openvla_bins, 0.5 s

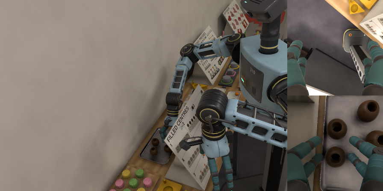R 144 236 1275, -4 99 14, -89 -10 45, 49, tips 19 -33 131, 19 33 131, -19 33 131, -19 -33 131. L 207 205 703, 20 80 56, -9 -55 83, 112, tips 19 66 131, 19 -66 131, -19 -66 131, -19 66 131. Base. Camera 1823, -19 -81 -56

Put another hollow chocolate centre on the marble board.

128 128 128 128 128 128 88 128 133 128 128 122 128 128 123 128 128 133 128 128 128 128 128 128 128 255 128 128 128 128 128 128 128 128 128 128 128 128 128 128 128
